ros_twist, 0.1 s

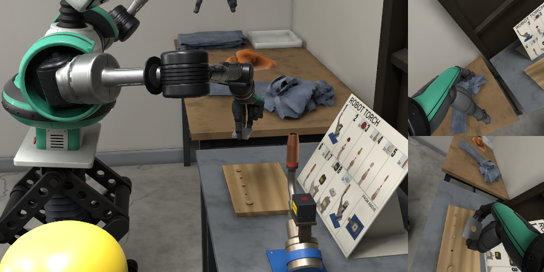R 469 28 190, 0 0 -100, 40 92 0, 51, tips 15 13 124, 24 79 125, 6 79 125, -10 42 56, -22 42 51. L 433 401 463, 0 0 -100, -100 0 0, 96, tips 15 12 123, 21 -106 124, 4 -106 125, -13 -107 122, -28 -104 102. Base. Camera 243 -1446 777, 7 92 -38, 100 -9 -2

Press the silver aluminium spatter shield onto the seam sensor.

right_twist: {linear: {x: -0.078, y: -0.236, z: 0.113}, angular: {x: -0.02, y: 0.00, z: 0.30}}
right_gripper: {position: 0.036}
right_thumb: {thumb_x: 0.000, thumb_y: 0.000, thumb_z: 0.000}
right_index: {index_x: 0.000, index_y: 0.000, index_z: 0.000}
right_middle: {middle_x: 0.000, middle_y: 0.000, middle_z: 0.000}
right_ring: {ring_x: 0.000, ring_y: 0.000, ring_z: 0.000}
right_little: {little_x: 0.000, little_y: 0.000, little_z: 0.000}
left_twist: {linear: {x: 0.000, y: 0.000, z: 0.000}, angular: {x: 0.00, y: 0.00, z: 0.00}}
left_gripper: {position: 0.096}
left_thumb: {thumb_x: 0.000, thumb_y: 0.000, thumb_z: 0.000}
left_index: {index_x: 0.000, index_y: 0.000, index_z: 0.000}
left_middle: {middle_x: 0.000, middle_y: 0.000, middle_z: 0.000}
left_ring: {ring_x: 0.000, ring_y: 0.000, ring_z: 0.000}
left_little: {little_x: 0.000, little_y: 0.000, little_z: 0.000}
cmd_vel: {linear: {x: 0.000, y: 0.000}, angular: {z: 0.00}}
